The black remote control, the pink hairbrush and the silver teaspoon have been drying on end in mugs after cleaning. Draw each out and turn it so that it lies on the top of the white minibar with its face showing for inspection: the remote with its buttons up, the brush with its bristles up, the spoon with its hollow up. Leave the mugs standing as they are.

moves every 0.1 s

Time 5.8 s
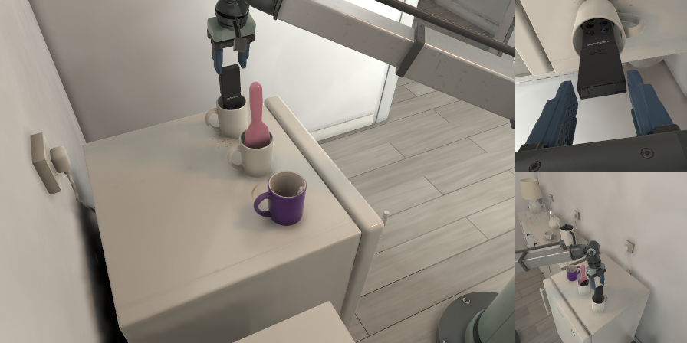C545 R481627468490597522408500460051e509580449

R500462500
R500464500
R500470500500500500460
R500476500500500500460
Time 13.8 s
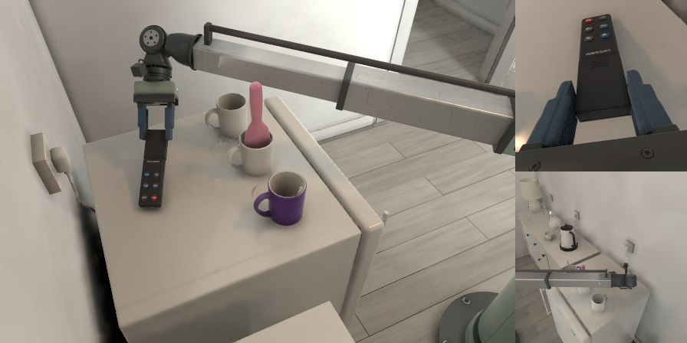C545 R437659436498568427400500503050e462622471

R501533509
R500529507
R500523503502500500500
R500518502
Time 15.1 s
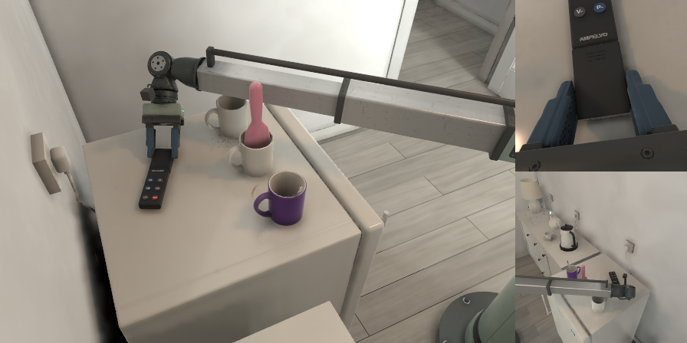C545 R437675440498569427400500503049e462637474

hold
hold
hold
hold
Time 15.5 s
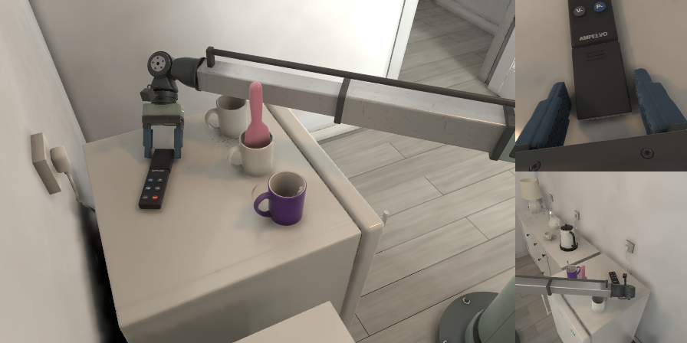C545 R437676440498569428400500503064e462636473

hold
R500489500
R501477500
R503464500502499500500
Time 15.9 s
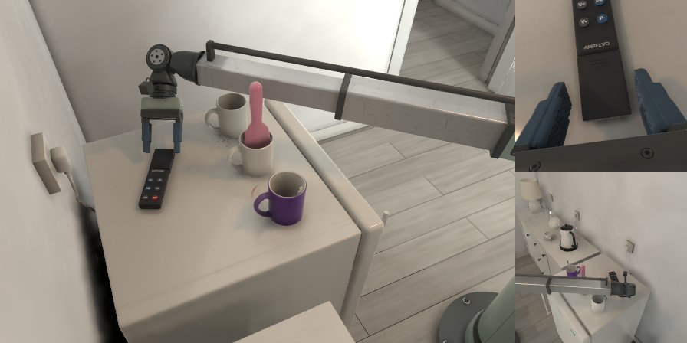C545 R437670440498569428400500503064e462632473

R504458500504498500506
R508450499506496500500
R512449499507495500500
R517447499508494501500
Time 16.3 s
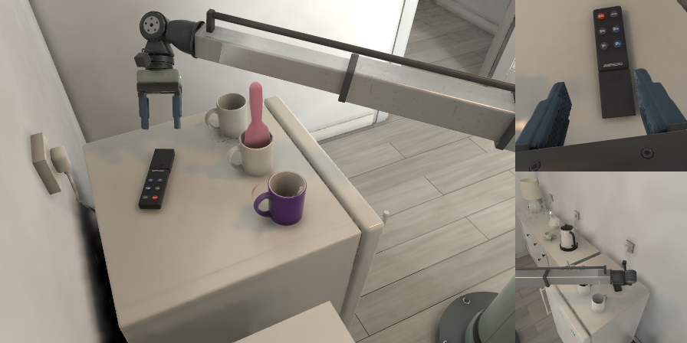C545 R440652439501575433400500499064e464612470

R520448499509494501500
R525451499510494501500
R530452498511494501500
R535456498511493502500
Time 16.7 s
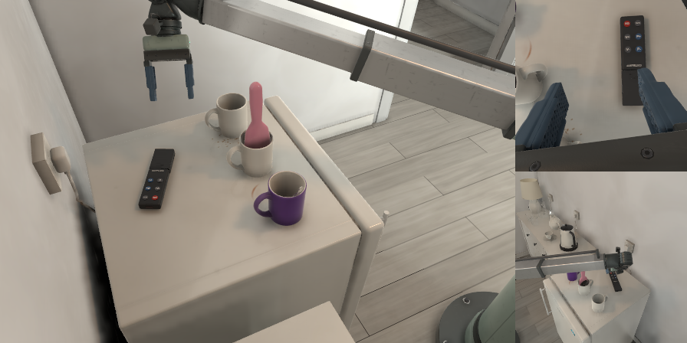C545 R450631439504583445401499490070e471589464

R540459496511493503500
R544465496512493504500
R546470496513493505500
R545477496512493505500
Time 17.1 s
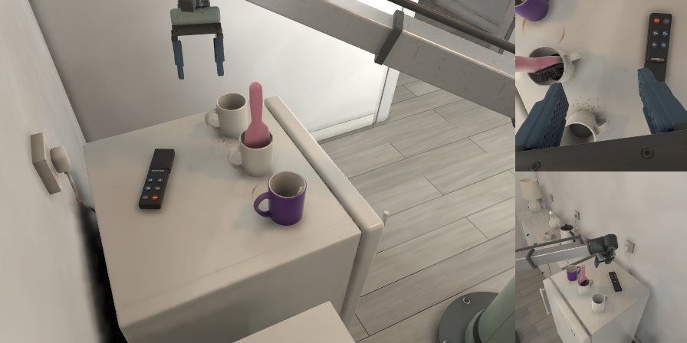C545 R468616438504592460402495480070e489571454

R545483496512493505500
R542489496511493504500
R538494496510493503500
R532499497508493501500
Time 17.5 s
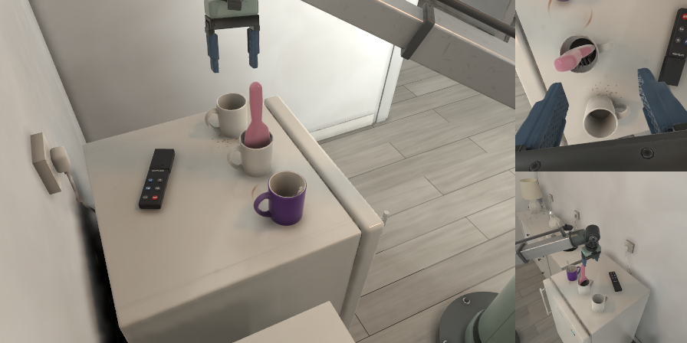C545 R487611436501597477406493468070e508564444

R527501496507494501500
R522502497506495500500
R517503497504496500500
R508503499502498500500
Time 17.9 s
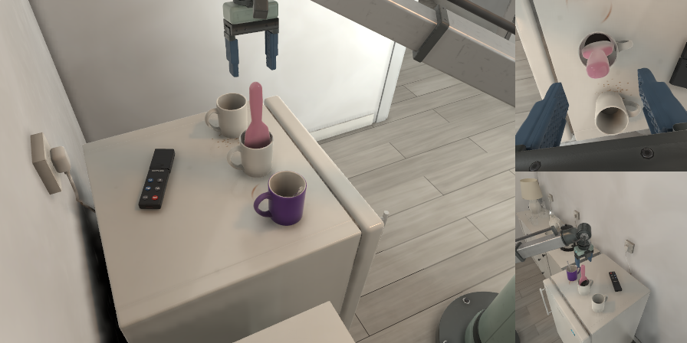C545 R495612435502599484408495461070e517564439

hold
R500500500
hold
R500501500500500500476
R500507500502500500500
R500513499503500500500
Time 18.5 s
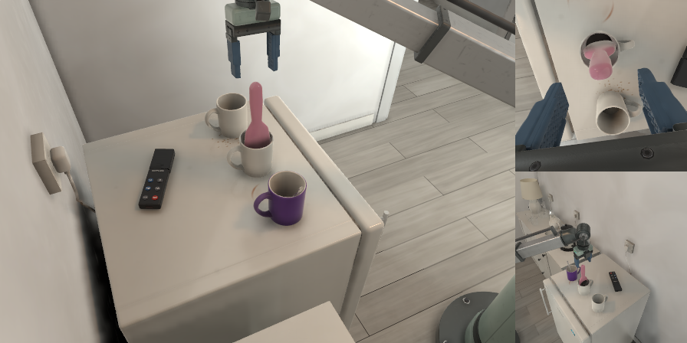C545 R496613435501599486408496461070e518565438

R500519497504500499500
R501520497505500499500
R500519497504499500500
R500516498504499500500
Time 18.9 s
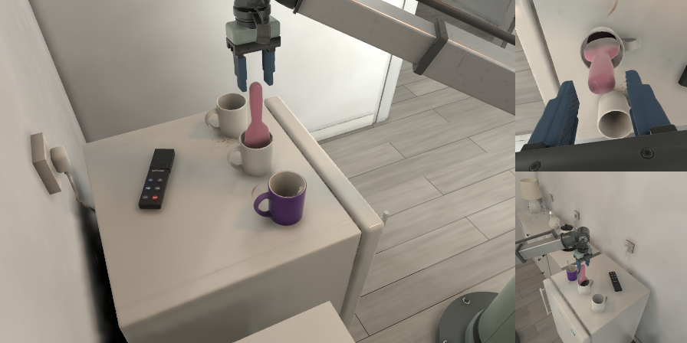C545 R496620434502600491408499461048e518572434

R500513499503500500500
R501508499
R500504500501500500500
hold
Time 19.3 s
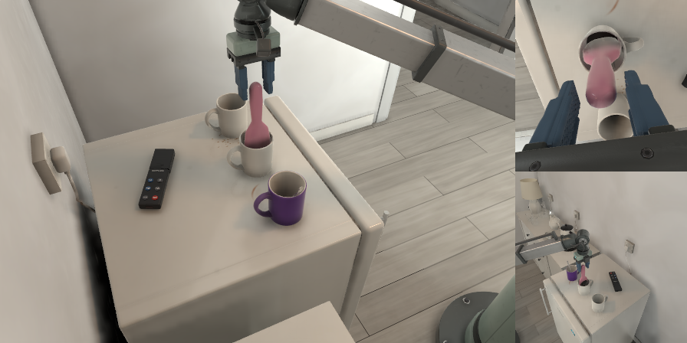C545 R496624434502600494408500460046e518575432

R500500500
R500500500500500500460
R500501500500500500460
R500501500500500500460
hold
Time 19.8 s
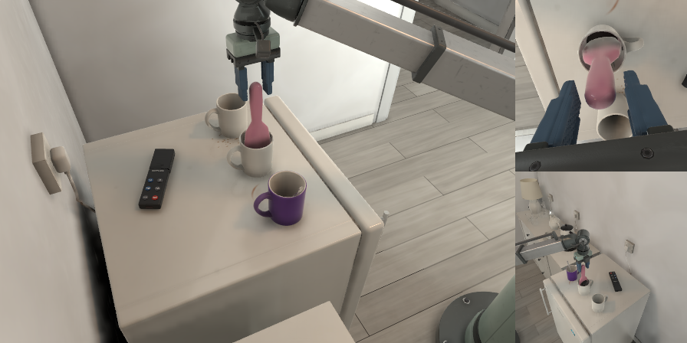C545 R496625434502600495408500460040e518575432

R500500500500500500460
hold
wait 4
R500503500
R500506500500499500500
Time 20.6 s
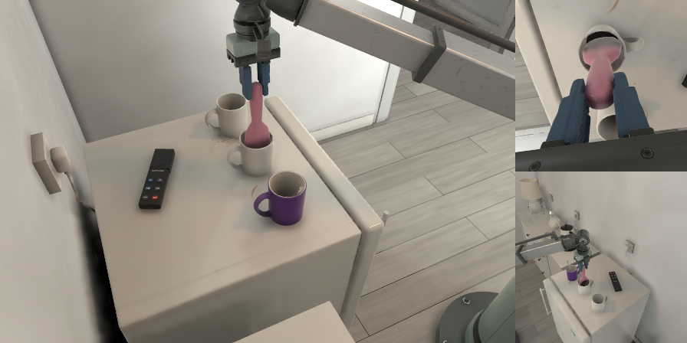C545 R496625434502600495408500460027e518576432

R500509500500498500500
R500511500500497500500
R500513500
R500514500500498500500
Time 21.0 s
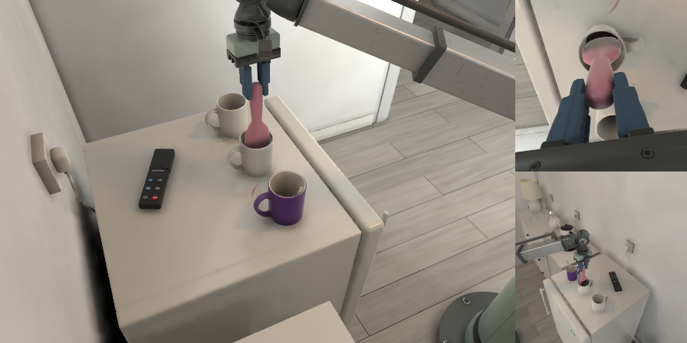C545 R496625434502600495409500458027e518576432

R500514500500497500500
hold
R500514499
R500515499500497499500
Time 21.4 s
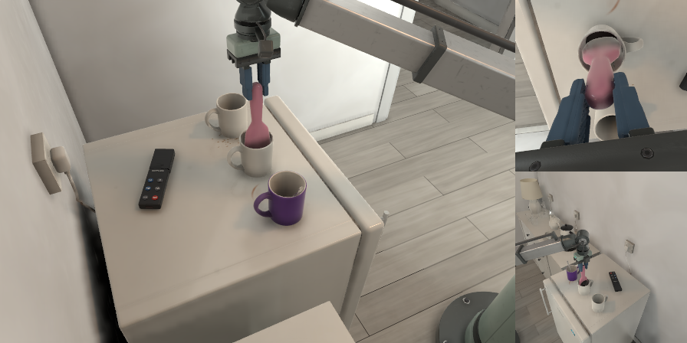C545 R496625434502600495410499457027e518576432

hold
hold
R501514500500498499500
hold
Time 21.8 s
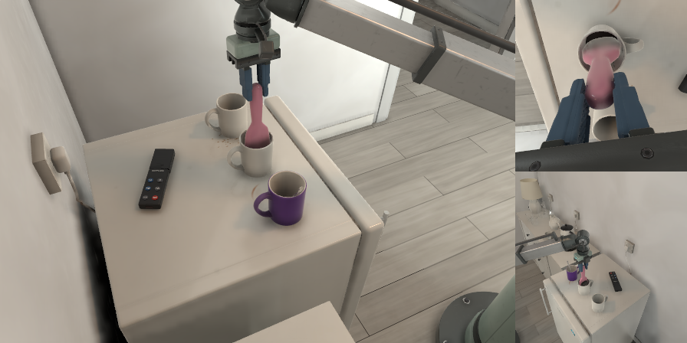C545 R496626434502600495411499454027e518576432

R501514499500498499500
R500514499500498499500
R500514499500498499500
R500514500500498499500
hold
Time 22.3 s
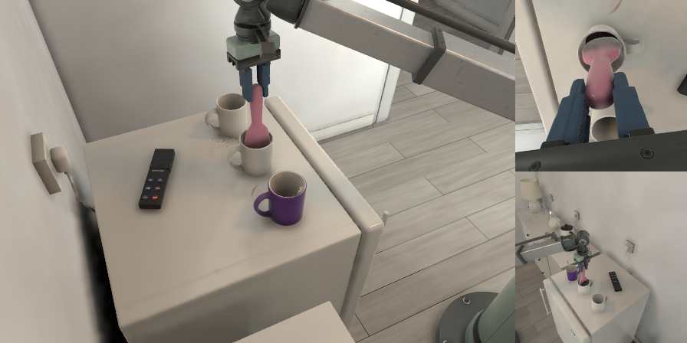C545 R496626434502600495412499453027e518577432

R501514499500498499500
R501515499500497499500
hold
R500515500500497499500
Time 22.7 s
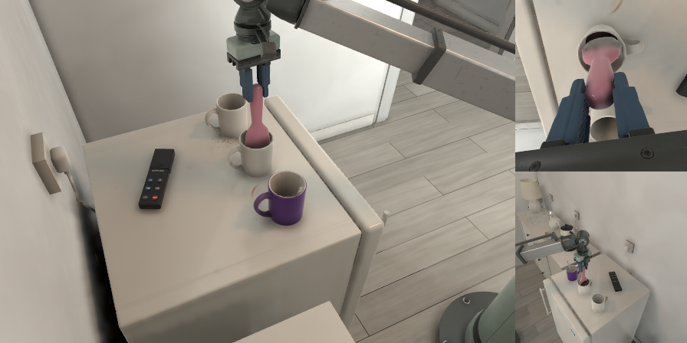C545 R496626434502600495413499451027e518577432

hold
R500516500500497499500
hold
hold
hold
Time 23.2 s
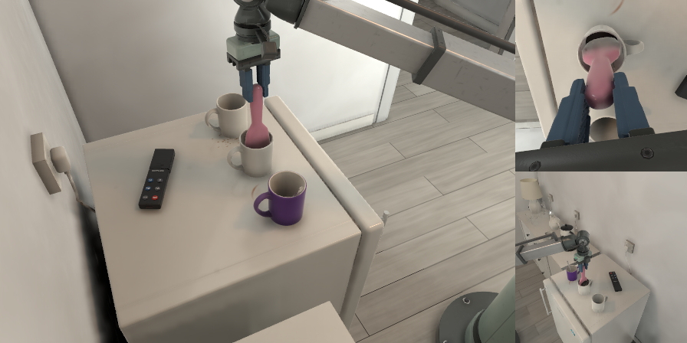C545 R496626434502600495413499450027e518577432

R500515500500497499500
hold
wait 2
R501515499500498499500
hold
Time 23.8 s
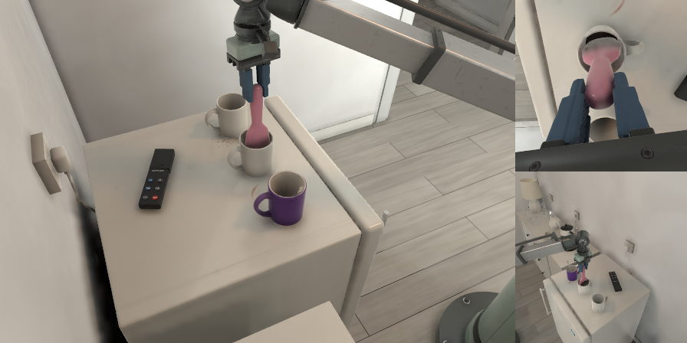C545 R496626434502600495414499448027e518577432

R500515500500498499500
R500515500500497499500
hold
hold
hold
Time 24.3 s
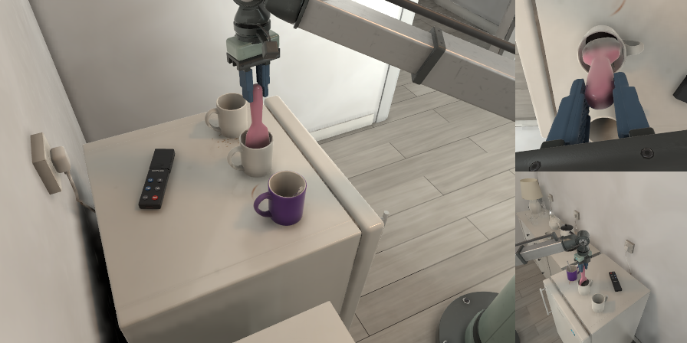C545 R496626434502600495415499447027e518577432

R501515500501498499500
hold
R500515500500497499500
hold
hold
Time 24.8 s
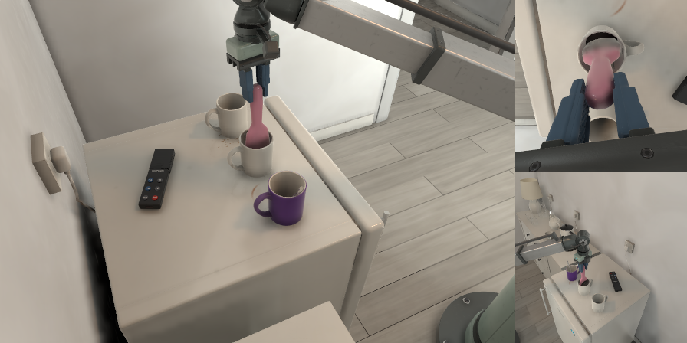C545 R496626434503600495416499446027e517577432

hold
R501515500501498499500
hold
R500515500500497499500
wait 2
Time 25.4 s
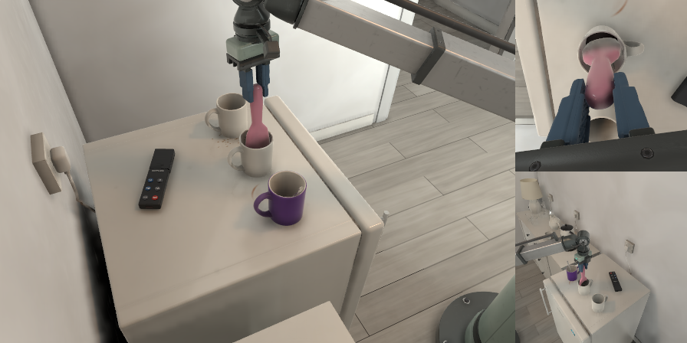C545 R496626434503600495417499444027e517577432

R501515500501498500500
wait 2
R500515500500498499500
hold
R500515500500497499500
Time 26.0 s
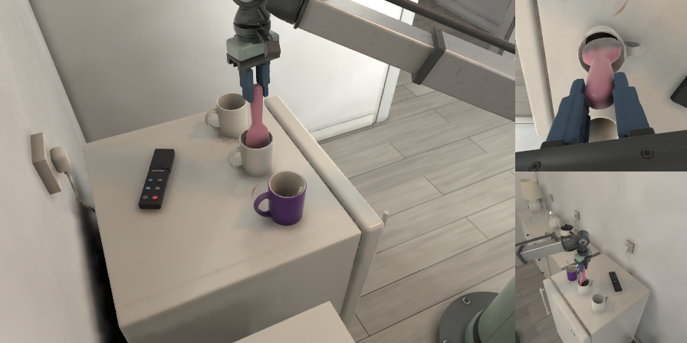C545 R496626433503600495418499443027e518577432

hold
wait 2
R500515500501498499500
hold
R500515500500497499500
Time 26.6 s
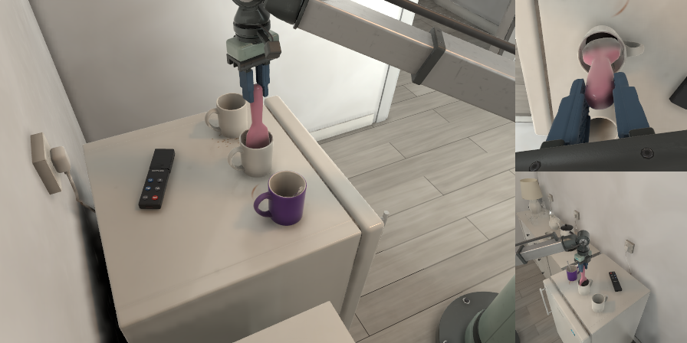C545 R496626433503600495419499442027e517577431

hold
hold
R500515500501498500500
hold
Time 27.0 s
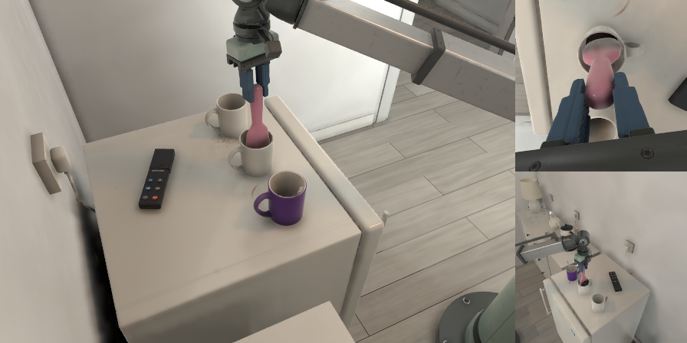C545 R496626433503600495419499441027e517577431

hold
R500515500500498499500
R500515500500497499500
hold
hold
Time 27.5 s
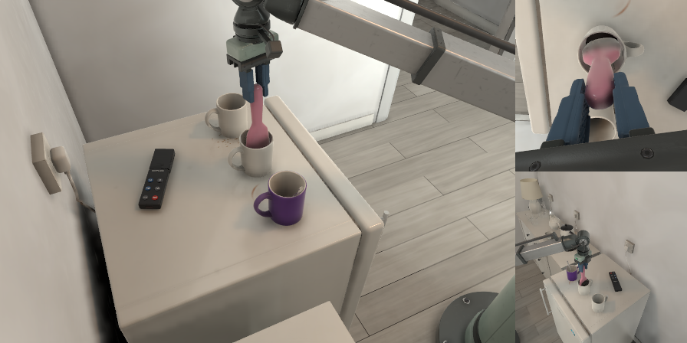C545 R496626433503600495421499439027e517577431

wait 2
R500515500501498500500
hold
R500515500500497499500
hold
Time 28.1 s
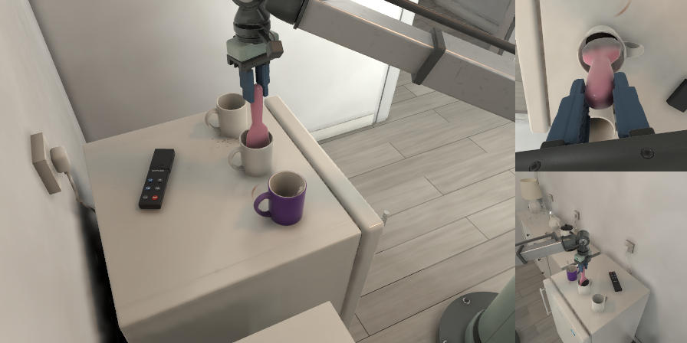C545 R496626433503600495421499439027e517577431

hold
hold
R500515500501498500500
hold
R500515500500498499500
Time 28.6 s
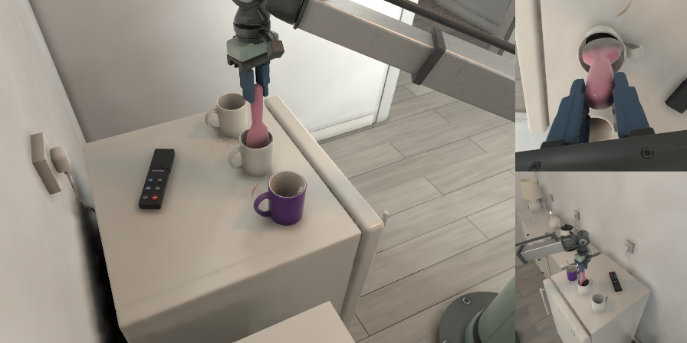C545 R496626433503600495422499437027e517577431

R500515500500498499500
hold
R500515500501498500500
hold
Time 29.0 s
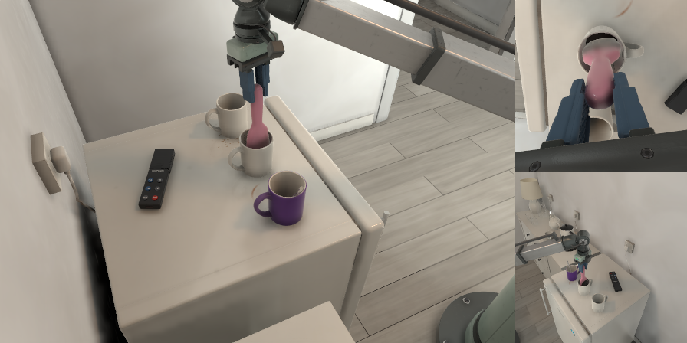C545 R496626433503600495423499436027e517577431

R500515500500498499500
R500515500500498499500
hold
R500515500501498500500
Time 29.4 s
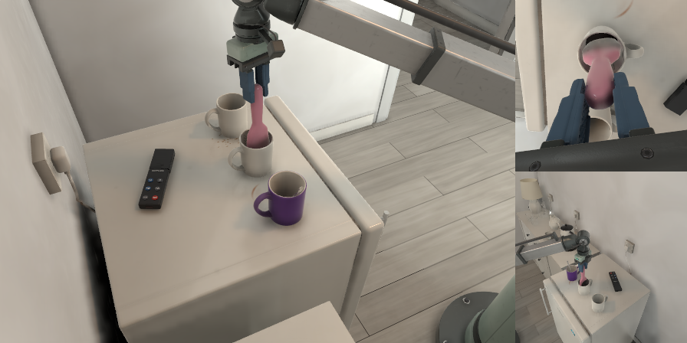C545 R496626433503600495424499435027e517577431

hold
hold
R500510501
R500506501
R500502501
